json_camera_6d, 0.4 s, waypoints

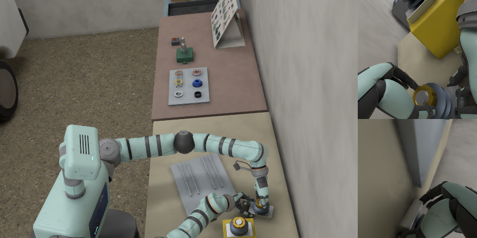R 290 351 1628, 83 53 17, 28 -66 70, 33, tips 14 9 105, 13 70 105, 6 38 53. L 315 319 1586, 11 75 66, -22 -62 75, 21, tips 17 -17 104, 11 -63 105, 5 -38 53. Base. Camera 1383, -12 -74 -66
{"right": {"position": [0.290, 0.351, 1.628], "rotation": [-0.481, 0.529, 0.699, 0.283, -0.660, 0.695], "gripper": 0.033, "thumb": [0.014, 0.009, 0.105], "index": [0.013, 0.070, 0.105], "middle": [0.006, 0.038, 0.053]}, "left": {"position": [0.315, 0.319, 1.586], "rotation": [-0.969, 0.230, -0.094, -0.221, -0.625, 0.749], "gripper": 0.021, "thumb": [0.017, -0.017, 0.104], "index": [0.011, -0.063, 0.105], "middle": [0.005, -0.038, 0.053]}, "base": [0.000, 0.000, 0.000]}

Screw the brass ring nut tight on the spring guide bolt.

{"right": {"position": [0.289, 0.352, 1.629], "rotation": [-0.483, 0.532, 0.695, 0.269, -0.665, 0.696], "gripper": 0.018, "thumb": [0.017, 0.051, 0.090], "index": [0.018, 0.028, 0.090], "middle": [0.006, 0.038, 0.053]}, "left": {"position": [0.315, 0.319, 1.585], "rotation": [-0.980, 0.195, -0.048, -0.164, -0.638, 0.752], "gripper": 0.006, "thumb": [0.008, -0.055, 0.086], "index": [0.018, -0.020, 0.083], "middle": [0.005, -0.037, 0.054]}, "base": [0.000, 0.000, 0.000]}
